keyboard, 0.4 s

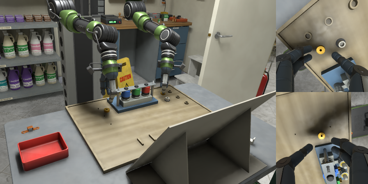R -88 435 811, -4 100 4, -42 -5 91, 42, tips 0 -30 145, 12 29 146, -12 29 147. L 159 473 994, 1 100 1, -13 1 -99, 45, tips 0 31 145, 12 -31 147, -12 -31 147. Base. Camera 523, 3 45 89, 100 -7 0

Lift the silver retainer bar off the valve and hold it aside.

R> d44 r68 w28 k1 q3 j2 L> d2 r27 s6 e15
